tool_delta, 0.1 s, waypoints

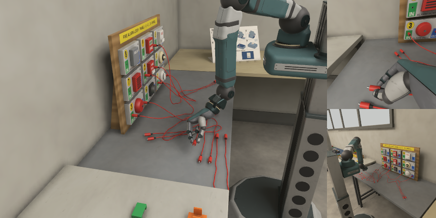R 105 578 864, -14 70 -70, -88 23 41, 2, tips 15 35 124, 16 59 126, 7 44 64. Base. Camera 1442, -2 45 89, 100 4 0

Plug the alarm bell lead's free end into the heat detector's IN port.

R553478555511498509499t501512496i502487496m500500499 B500500500
